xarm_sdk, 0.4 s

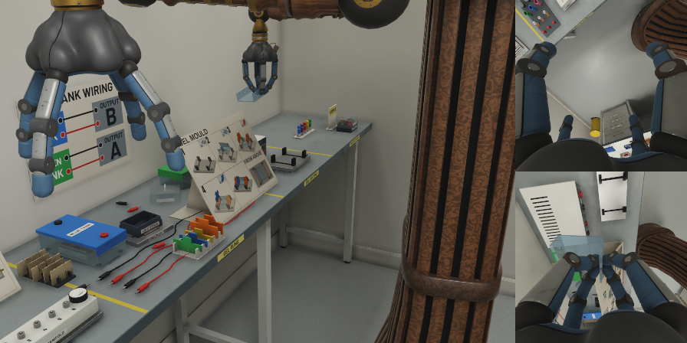R 538 -644 328, 0 3 -100, -45 89 3, 6, tips 0 -13 179, 14 1 178, 1 13 178, -13 -1 178. L 403 632 499, 0 0 -100, 0 -100 0, 195, tips 0 110 179, 110 0 179, 0 -110 179, -110 0 179. Base. Camera 29 1175 702, 26 -90 -35, -96 -27 -2
right.set_servo_cartesian([537.8, -643.6, 327.7, 178.1, 0.7, -153.5])
right.set_gripper_position(28)
right.move_thumb(0.0, -12.8, 178.5)
right.move_index(13.5, 0.6, 178.0)
right.move_middle(0.7, 13.1, 178.1)
right.move_ring(-12.8, -0.6, 178.0)
left.set_servo_cartesian([402.7, 631.7, 498.9, -179.9, 0.1, 0.0])
left.set_gripper_position(850)
left.move_thumb(0.0, 109.7, 178.9)
left.move_index(109.7, 0.0, 178.9)
left.move_middle(0.0, -109.8, 178.8)
left.move_ring(-109.8, 0.0, 178.8)
base.move(0.0, 0.0, 0.0)

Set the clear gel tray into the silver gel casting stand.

right.set_servo_cartesian([490.3, -681.5, 248.0, 173.4, 3.0, -151.1])
right.set_gripper_position(0)
right.move_thumb(1.0, -1.8, 172.5)
right.move_index(0.5, -7.2, 170.0)
right.move_middle(-6.3, 1.2, 171.1)
right.move_ring(-0.7, 6.3, 170.9)
left.set_servo_cartesian([402.9, 631.8, 498.8, -180.0, 0.2, 0.0])
base.move(-0.1, -0.2, 0.0)
